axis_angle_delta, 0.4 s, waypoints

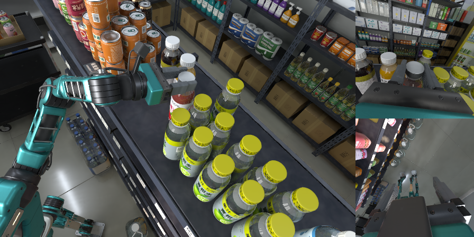R 483 -225 1235, 0 0 -100, 0 -100 0, 94. L 543 406 1598, 81 56 -18, 57 -82 0, 43. Camera 538 9 1980, 0 57 -82, 98 15 11

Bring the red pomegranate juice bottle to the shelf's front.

right position: 0.0 0.0 0.0
left position: -3.9 -3.0 0.2; rotation: -0.12 -0.98 0.17 0.3; gripper: 3.4
